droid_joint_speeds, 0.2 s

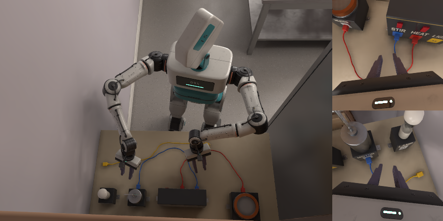R joints 108 34 -119 77 86 -60 58, 663 -265 73, 43 -9 -90, -21 -98 0, 39. L joints 109 21 -112 99 80 -80 110, 535 122 74, 37 22 -90, 53 -85 1, 39. Torso joints 329. Base. Camera 866 104 1594, -38 -15 -91, -25 97 -6

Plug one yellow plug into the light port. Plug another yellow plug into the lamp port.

[0.07, 0.15, -0.08, 0.09, -0.12, -0.18, 0.59, 0.67, 0.12, -0.08, -0.03, 0.38, 0.16, -0.25, 0.87, 0.67, 0.002, 0.000, 0.000, 0.00]
